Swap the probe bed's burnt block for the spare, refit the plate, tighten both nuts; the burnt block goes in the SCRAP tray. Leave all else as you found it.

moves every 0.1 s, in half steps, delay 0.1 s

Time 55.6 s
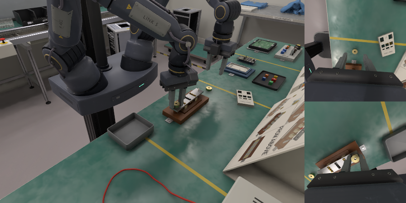C536 R519603387500600500412500452025e454503372 L563594435499600500574500433050e527491488

R499498502500388500500
R499498502500390500510
R499498502501402498500
R499498502501422498500
R499498502500452500500
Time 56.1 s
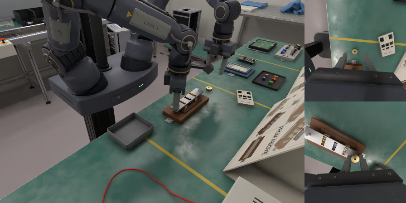C536 R519603387500600500485500401025e453509365 L563594435499600500574500433050e527491488

hold
R497500500500498500500
hold
hold
hold
R499498502500532500500
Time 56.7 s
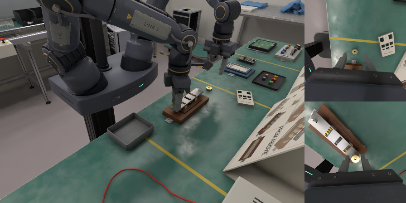C536 R519603388500600500514500401035e453510363 L563594435499600500574500433050e527491488

R499498502500566500500
R499498502500592500500
R497500500500604500500
R497498500500610500500
R499498502500612500500
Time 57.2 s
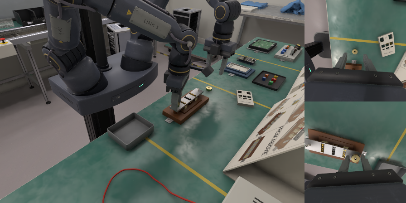C536 R519603388500600500454500411035e454506368 L563594435499600500574500433050e527491488

R499498502500614500500
R497498500500612500500
R497498500500610500500
R499500502500610500500
R500500500500612500500
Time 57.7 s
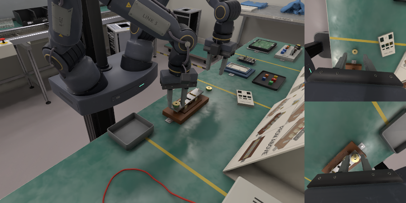C536 R519603388500600500401500484035e455501376 L563594435499600500574500433050e527491488

R497498500500614500500
R497498500500612500500
R499498502500612500500
R499498502502612501500
R499498502502612501500
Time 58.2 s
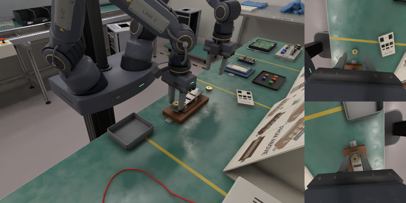C536 R519603388500600500444500583035e457497384 L563594435499600500574500433050e527491488

R497500500500610500500
R497500500500612500500
R497500500500612500500
R499498502500610500500
R499498502500612500500
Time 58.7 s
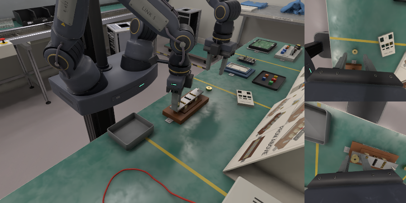C536 R519603388500600500543500590035e459495393 L563594435499600500574500433050e527491488

R497498500500610500500
R497500500500614500500
R497500500500610500500
R497500500500610500500e517502547
R497498500500614500500
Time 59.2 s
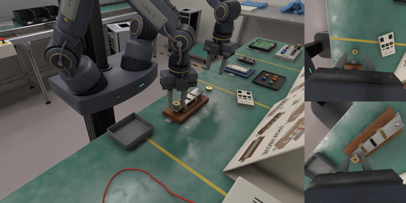C536 R519603388500600500600500509035e462494404 L563594435499600500574500433050e527491488

R499498502500614500500
R499498502500610500500
R497500500500610500500
R498500499500610500500
R497500500500612500500
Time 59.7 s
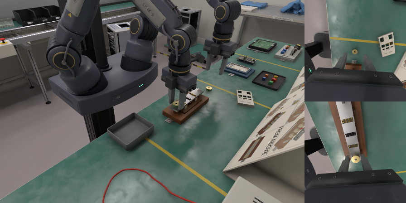C536 R519603388500600500558500418035e466495417 L563594435499600500574500433050e527491488

R497498500500608500500
R497498500500598500500
R498498499500580500500
R497500500500546500500
hold
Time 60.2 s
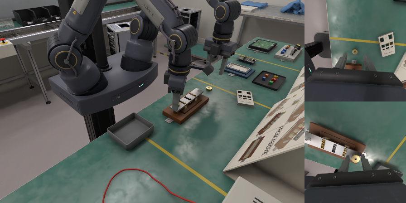C536 R520603388500600500469500405035e470499428 L563594435499600500574500433050e527491488

R497500500500502500500
R497498500500500500482
hold
hold
hold
hold
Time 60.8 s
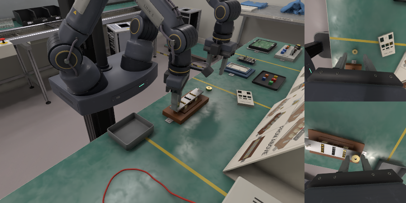C536 R519603388500600500462500407031e470499428 L563594435499600500574500433050e527491488

hold
R499500502500494500500
R499500502500468500500
R499500502500436500500
R499500502500410500500
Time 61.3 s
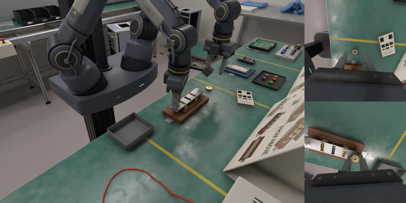C536 R519603387500600500467500406023e470499427 L563594435499600500574500433050e527491488

R499500502501394498500
R499498502501388498500
R500498503501384498500
R500498503501386498500
R499498504501386498500
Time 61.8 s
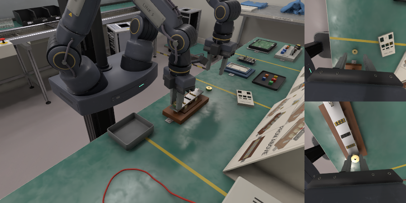C536 R519603387499600500560500420023e466495416 L563594435499600500574500433050e527491488

R499498504501388498500
R499498504501390498500
R499498504501388498500
R499498504501388498500
R497498503501386498500
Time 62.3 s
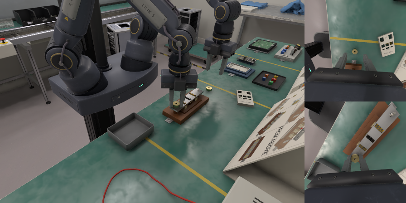C536 R519603387500600500599500511023e462494404 L563594435499600500574500433050e527491488

R497498503500386500500
R497498503500386500500
R497498503501386498500
R497498503502386501500
R497498503500386500500
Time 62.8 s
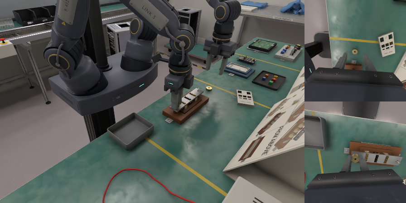C536 R520603387500600500541500591023e459495393 L563594435499600500574500433050e527491488

R497498503500386500500
R497498503500388500500
R496498502500386500500
R496498502500386500500
R497498500500388500500
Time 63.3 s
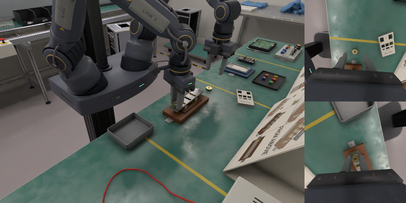C536 R520603387500600500442500582023e456498384 L563594435499600500574500433050e527491488

R497498500500390500500
R497498500500386500500
R497498500500388500500
R499498502500388500500
R499498502500390500500
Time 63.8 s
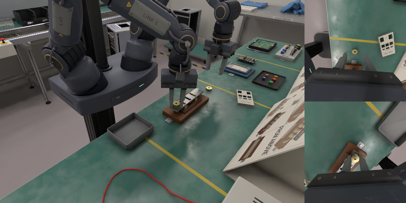C536 R519603388500600500400500490023e455502375 L563594435499600500574500433050e527491488

R499498502501390498500
R499498502501390498500
R499498502498386499500
R499498502500390497512
R499498502501400498500
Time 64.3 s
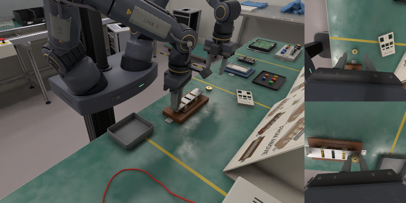C536 R519603387500600500456500410023e453507367 L563594435499600500574500433050e527491488

R499498502500418500500
R499498502500454500500
hold
hold
hold
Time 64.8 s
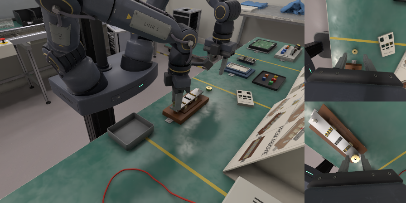C536 R519603388500600500514500401035e453510363 L563594435499600500574500433050e527491488

hold
hold
R499500502500532500500
R499500502500566500500
R499498502500592500500
R499498502500604500500
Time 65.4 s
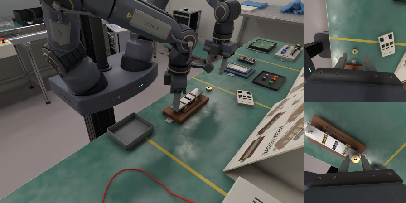C536 R519603388500600500490500400035e453509365 L563594435499600500574500433050e527491488

R498498499500610500500
R498498499500612500500
R497498500500612500500
R499498502500612500500
R499498502500610500500
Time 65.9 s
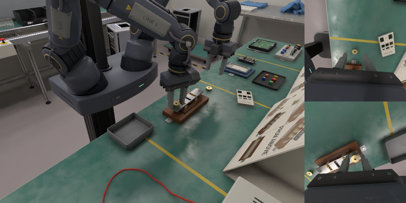C536 R519603388500600500406500465035e454503372 L563594435499600500574500433050e527491488

R499498502500610500500
R497498500500612500500
R497498500500614500500
R497500500500610500500
R499500502500610500500
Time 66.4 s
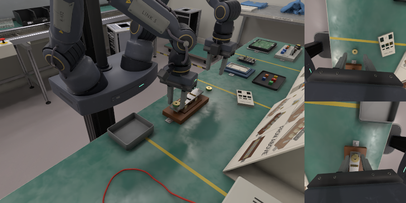C536 R519603388500600500422500562035e455499380 L563594435499600500574500433050e527491488

R499498502502614501500
R497498500502612501500
R497500500500612500500e512488540
R497500500500612500500
R499498502500614500500
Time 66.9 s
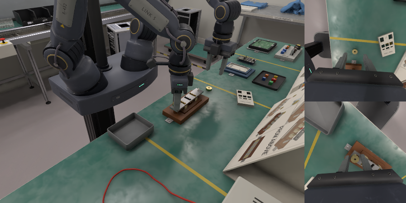C536 R519603388500600500513500599035e458496389 L563594435499600500574500433050e527491488

R498498499500612500500
R497498500500610500500
R497500500502612501500
R499500502502612501500
R499498502500612500500
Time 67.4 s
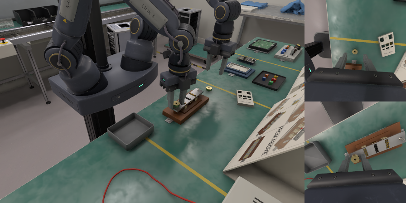C536 R519603387500600501593500538035e460494400 L563594435499600500574500433050e527491488

R497498500500610500500
R497498500500610500500
R497500500500610500500
R497500500500612500500
R497500500500614500500
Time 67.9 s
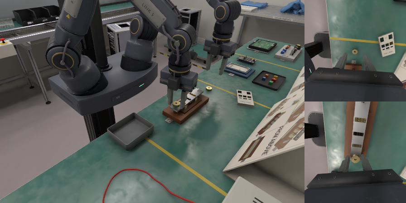C536 R519603388500600500581500441035e464494411 L563594435499600500574500433050e527491488

R497498500500614500500
R499498502500610500500
R499500502500608500500
R497500500500598500500
R497498500500582500500
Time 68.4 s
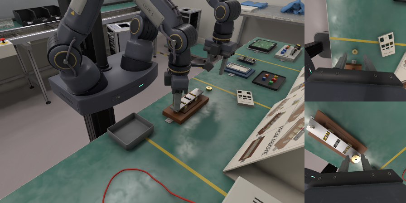C536 R520603388500600500501500400035e468497423 L563594435499600500574500433050e527491488

R497498500500546500500
R498500499500514500500
R498500499500502500500
R497498500500500500482
R497498500
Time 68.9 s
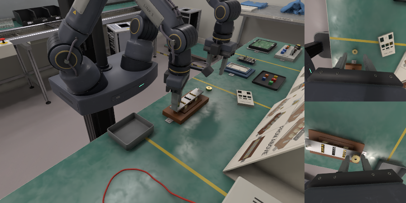C536 R520603388500600500462500407035e470499428 L563594435499600500574500433050e527491488

hold
hold
hold
hold
R499500502500494500500
R499500502500468500500
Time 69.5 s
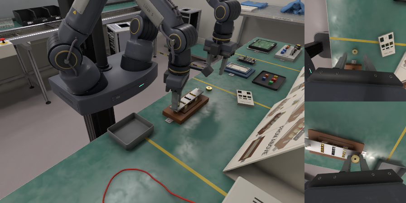C536 R519603387500600500463500407025e470499428 L563594435499600500574500433050e527491488

R499500502500436500500
R499500502500408500500
R499500502500394500500
R499498502501388498500
R500498503501388498500
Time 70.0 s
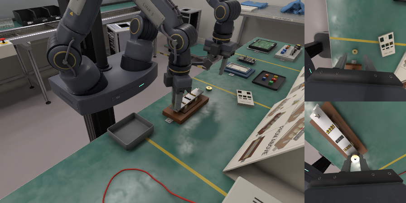C536 R519603387500600500533500406025e467496420 L563594435499600500574500433050e527491488

R499498504501388498500
R499498504501386498500
R499498504501386498500
R499498504500386500500
R499498504500384500500
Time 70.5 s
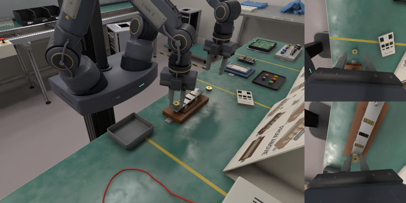C536 R519603387500600500595500469025e463494408 L563594435499600500574500433050e527491488

R497498503501386498500
R497498503503388500500
R497498503500386500500
R497498503500390500500
R497498503500390500500
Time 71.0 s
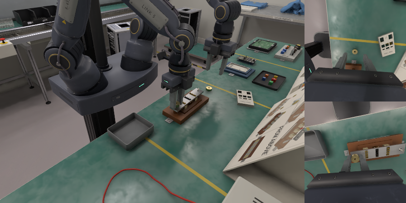C536 R520603387500600499566500575025e459494397 L563594435499600500574500433050e527491488

R497498503502388501500
R497498503502386501500
R497498503500386500500
R497498503500388500500
R497498503500388500500
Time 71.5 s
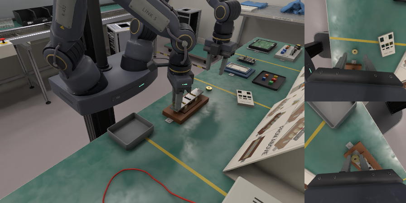C536 R520603387500600500469500595025e457496387 L563594435499600500574500433050e527491488

R496498502500390500500
R497498500500386500500
R497498500500386500500
R499498502501388498500
R499498502501388498500
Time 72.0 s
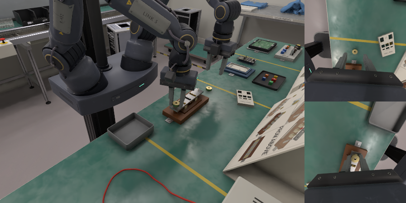C536 R519603388500600500402500521025e455500378 L563594435499600500574500433050e527491488

R499498502500390500500
R499496502498388499500
R497496500500388497500
R497498500501388498500
R499498502500390500500
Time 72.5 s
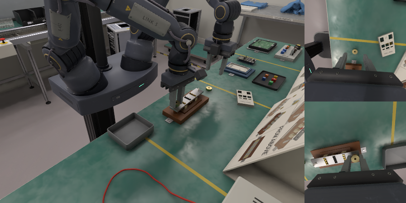C536 R519602388500600500425500434025e453505370 L563594435499600500574500433050e527491488

R500496500500390500500
R499496502500404500500
R499498502500418500500
R499498502500454497500
R499498502501482498500
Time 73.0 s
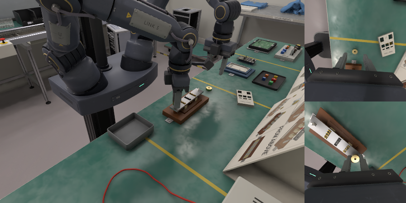C536 R519602388500600500511500401025e453510363 L563594435499600500574500433050e527491488

hold
hold
R499488502
R498476499498504499500 L497498497
R496466492498516499500 L486498489
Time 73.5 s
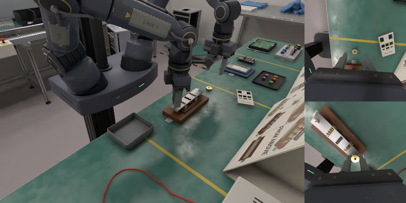C536 R519600388500600501514501401025e452510363 L563594435499600500574500433050e527491488

R493462484500534500500 L473498473
R487474469502564501500 L457498455
R483488453500588500500 L444500442e490500461
R483498448500598500500 L434500435
R482498449500598500500 L433498433
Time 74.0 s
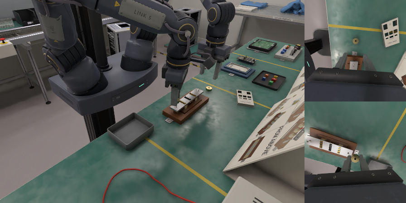C536 R517594379500600500461500408025e447505365 L553594424499600500574500433050e525491483

R482498449499600502500 L434498432
R483500451499602502500 L434498432
R483512451500600500500 L436500433
R483528453500592500500 L441504440
R488558470500560500500 L457514458
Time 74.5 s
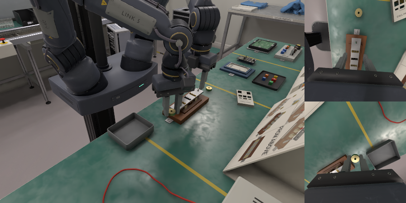C536 R513596366500600500403500475025e443502368 L536594405500600500574501433050e522492470

R496582489498526499500 L476520476
R498576499 L492514491
R499556502
R497532503
R497516503500500500517
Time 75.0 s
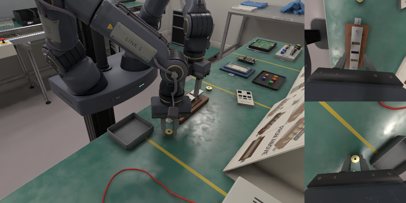C536 R512614363500600500400500494025e449507364 L532598400499600500574500433050e521494464

hold
L499500502
hold
hold
hold
R499492502 L499508504500502500497
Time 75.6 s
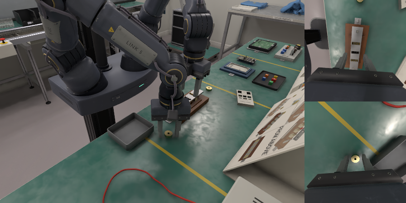C536 R512615363500600500400500494042e450508364 L532598400499600500574500433050e522494464

R499488502 L499520504501502498497
R500482500 L499528502
R500478500 L499530502498500499500
R499476502 L499524502
R499476504 L499514502
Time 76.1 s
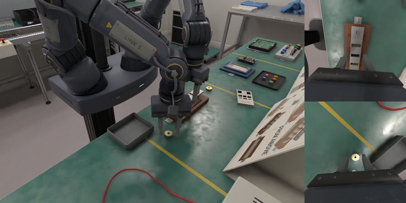C536 R512612363500600500400500494042e448506365 L532603401500600500573500432047e522496461

R500482503
hold
hold
L499500502500500500473
hold
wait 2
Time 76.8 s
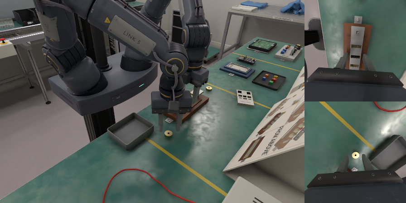C536 R512608363500600500400500494042e447505365 L532606401500600500573500432047e523496460

L499498502
hold
hold
hold
L499486502
L499474502
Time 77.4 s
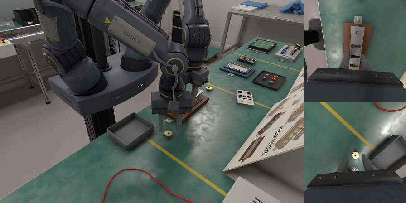C536 R512608363500600500400500494042e447505365 L532605401500600500573500432033e523496460

L499470502
R499494502 L502468504
R499476502 L510462513
R501456506500502500500 L522458527
R509438520500512500500 L542470554
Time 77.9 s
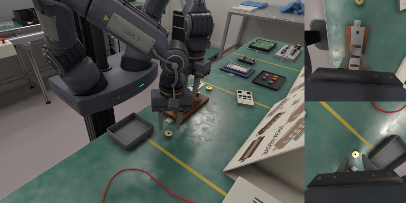C536 R512605363500600500400500494042e446505366 L533597402500600500573500432033e522494465

R520432542500526500510 L561488574
R535454569500540500500 L571498585
R546482590500554500500 L574500587
R551498597502558501500 L572498586
R551500597500558500500 L569498583
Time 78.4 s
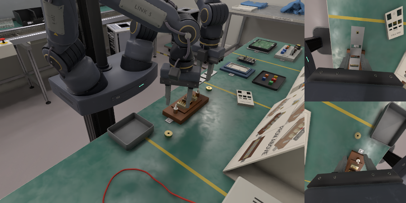C536 R520594379500600500404500528052e449500374 L550594422500600500573500432033e524491481

R549502596500558500500 L569498583
R544508589500554500500 L563498578
R531518561500538500500 L548498559
R515528535501522498500 L533498539
R504520511 L515498520
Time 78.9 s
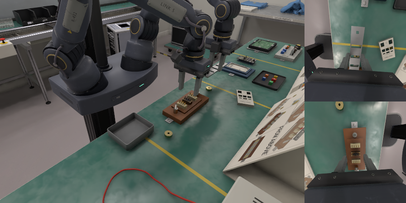C536 R531597400499600500425500566052e463501386 L566594442500600500573500432033e526491492

hold
hold
R497498500500500500500
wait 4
L497498497
hold
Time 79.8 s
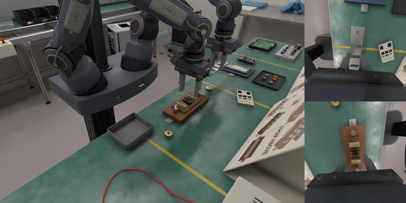C536 R532599401500600500426500568052e465501387 L567594443500600500573500432033e526491493

hold
hold
R497512500
R496524499
R496536499
R497536500
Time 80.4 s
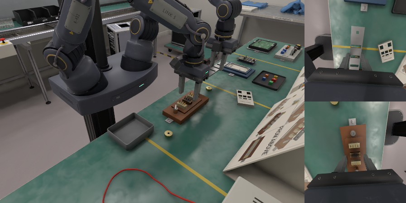C536 R532603401500600500426500567052e466502386 L567594443500600500573500432033e526491492

R497530500
R498516499
R497506500
hold
hold
